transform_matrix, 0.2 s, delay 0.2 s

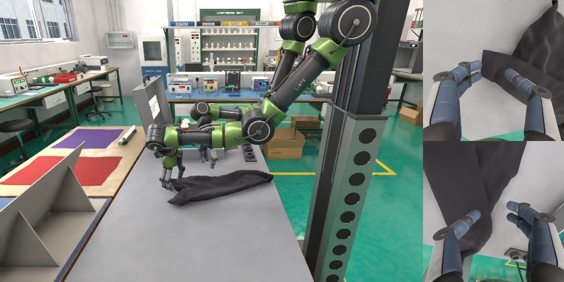R 473 -32 99, -1 -7 -100, 51 -86 6, 46, tips 0 -32 146, 12 31 147, -12 31 147. L 609 123 82, 1 0 -100, -53 -85 0, 40, tips 0 29 145, 12 -28 147, -12 -28 147. Base. Camera 449 1000 634, 1 -92 -39, -100 -1 -1
right matrix: 0.858 0.513 -0.006 0.473 0.511 -0.857 -0.069 -0.032 -0.041 0.057 -0.998 0.099; gripper: 0.046; thumb: 0.000 -0.032 0.146; index: 0.012 0.031 0.147; middle: -0.012 0.031 0.147
left matrix: 0.850 -0.527 0.005 0.609 -0.527 -0.850 -0.003 0.123 0.006 0.000 -1.000 0.082; gripper: 0.040; thumb: 0.000 0.029 0.145; index: 0.012 -0.028 0.147; middle: -0.012 -0.028 0.147
base: 0.000 0.000 0.000

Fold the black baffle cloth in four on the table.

right matrix: 0.957 -0.289 -0.026 0.543 -0.290 -0.956 -0.031 -0.027 -0.016 0.038 -0.999 0.096; gripper: 0.048; thumb: 0.000 -0.033 0.146; index: 0.012 0.032 0.147; middle: -0.012 0.032 0.147
left matrix: 0.850 -0.527 0.006 0.608 -0.527 -0.850 -0.003 0.123 0.006 -0.001 -1.000 0.082; thumb: 0.000 0.028 0.146
